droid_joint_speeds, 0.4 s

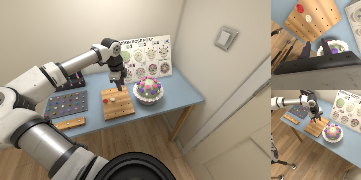R joints -67 102 85 109 73 87 -120, 699 72 936, 1 -9 -100, 98 -21 3, 36. Torso joints 584. Base. Camera 250 -1 1376, 69 -1 -72, -1 -100 0

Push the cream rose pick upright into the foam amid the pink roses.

[-0.22, -0.25, 0.23, -0.12, 0.09, -0.19, -0.02, 0.67, 0.000, 0.000, 0.000, 0.000]
